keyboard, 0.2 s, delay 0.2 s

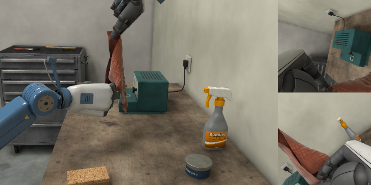R -107 294 959, 18 21 96, 98 0 -19, 0, tips 21 58 178, 35 74 178, 8 74 180, -14 57 87, -30 57 78. L -77 90 981, -53 83 18, -32 0 -95, 0, tips 21 -56 177, 23 -75 179, 9 -64 89, -14 -61 80, -31 -59 72. Camera 469, 1 30 95, 100 -4 0

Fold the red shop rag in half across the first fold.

R> ring 0 1 -2 little -1 2 -2
